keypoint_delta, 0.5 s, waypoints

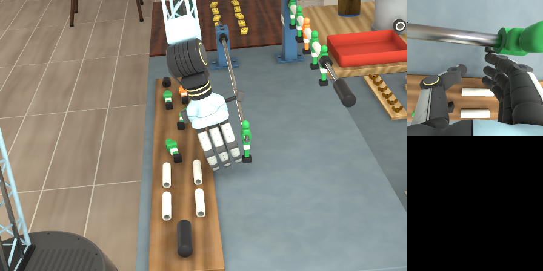R -13 828 1418, 26 96 -5, 9 -8 -99, 36, tips 0 -31 176, 30 29 178, 0 29 178, -30 28 178. Camera 873, -4 48 88, 100 8 0

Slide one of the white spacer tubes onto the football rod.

R478481497453507500508500510t500500500i500500499m500500499r500500500
